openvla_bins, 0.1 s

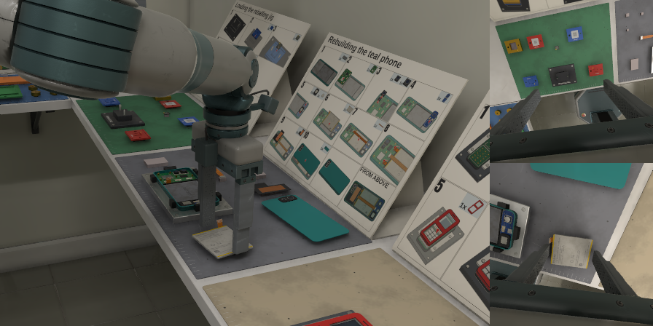R -34 107 962, -4 92 38, 56 34 -76, 88. L -259 -326 1409, -4 93 38, 39 36 -85, 128. Base. Camera 1314, 4 -93 -38

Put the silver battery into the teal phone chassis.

128 130 129 128 128 128 175 128 128 128 128 128 128 255 128 128 128
